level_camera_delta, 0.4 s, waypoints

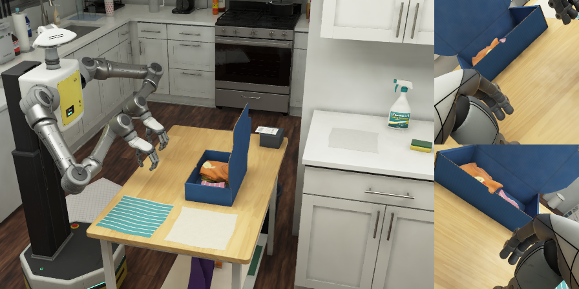R -324 1133 2035, 1 100 0, 95 -1 -31, 40, tips 14 23 134, 25 79 136, 7 79 135, -11 79 131. L -309 1150 2258, 0 100 0, -89 0 45, 40, tips 14 -23 134, 25 -79 135, 7 -79 135, -11 -79 131. Base. Camera 1245, 0 45 89, 100 0 0

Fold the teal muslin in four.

R435535516500501501500t500500500i500500500m500500500r500500500 L486519485501484500499t500500500i500500500m500500500r500501500 B500500500
